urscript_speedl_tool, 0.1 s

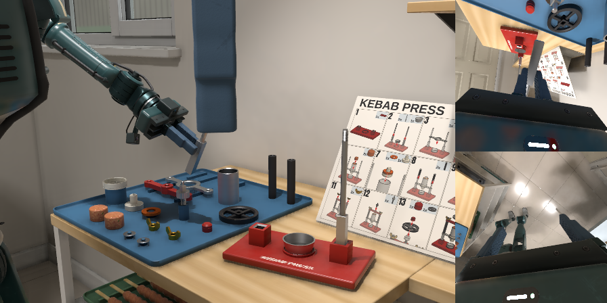R -9 42 327, 0 100 0, 3 0 -100, 110. L -75 243 1044, 73 56 -40, 53 -8 84, 16. Base. Camera 425, -1 24 97, 100 2 0

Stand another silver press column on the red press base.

speedl(in_tool([0.000, 0.000, 0.000, 0.00, 0.00, 0.00]), a=5) # right
rq_move(0) # right
speedl(in_tool([-0.105, -0.054, 0.096, 0.00, -0.59, -0.10]), a=5) # left
rq_move(239) # left
set_base([0.000, 0.000, 0.00])
